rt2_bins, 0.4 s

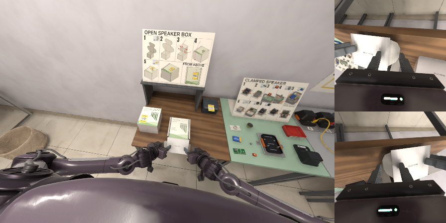R 384 -83 60, 61 40 -68, -32 91 25, 46. L 383 66 62, 62 -39 -68, 31 92 -25, 47. Base. Head 10 52. Camera 126 12 745, 61 10 -79, 17 -99 0

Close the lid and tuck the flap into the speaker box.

0 135 136 123 156 114 167 148 135 122 122 101 113 91 147 128 128 128 128 128
